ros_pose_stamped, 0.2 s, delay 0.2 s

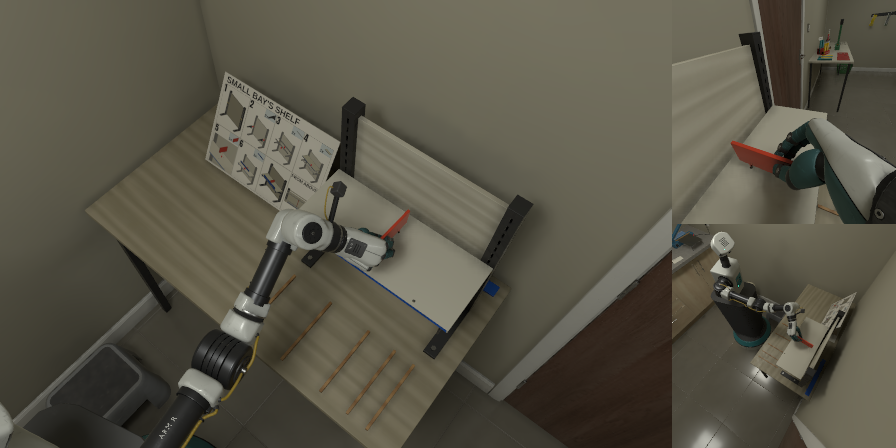R 743 -399 330, 64 -15 -75, -20 -98 3, 2, tips 16 37 125, 23 55 125, 7 53 125, -10 42 56, -22 42 51. Base. Camera 137 -535 1410, 48 20 -86, 40 -91 2
pose: {position: {x: 0.7426, y: -0.3991, z: 0.3299}, orientation: {x: 0.932, y: -0.088, z: 0.348, w: 0.050}}
gripper: {position: 0.0022}
thumb: {thumb_x: 0.0160, thumb_y: 0.0371, thumb_z: 0.1247}
index: {index_x: 0.0234, index_y: 0.0554, index_z: 0.1254}
middle: {middle_x: 0.0070, middle_y: 0.0531, middle_z: 0.1250}
ring: {ring_x: -0.0103, ring_y: 0.0424, ring_z: 0.0561}
little: {little_x: -0.0218, little_y: 0.0417, little_z: 0.0507}
base: {forward: 0.0000, left: 0.0000, turn_left: 0.000}

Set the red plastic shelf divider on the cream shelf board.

pose: {position: {x: 0.7423, y: -0.4000, z: 0.3234}, orientation: {x: 0.928, y: -0.063, z: 0.362, w: 0.061}}
gripper: {position: 0.0000}
thumb: {thumb_x: 0.0163, thumb_y: 0.0513, thumb_z: 0.1198}
index: {index_x: 0.0227, index_y: 0.0486, index_z: 0.1227}
middle: {middle_x: 0.0059, middle_y: 0.0451, middle_z: 0.1213}
ring: {ring_x: -0.0106, ring_y: 0.0426, ring_z: 0.0560}
little: {little_x: -0.0211, little_y: 0.0410, little_z: 0.0511}
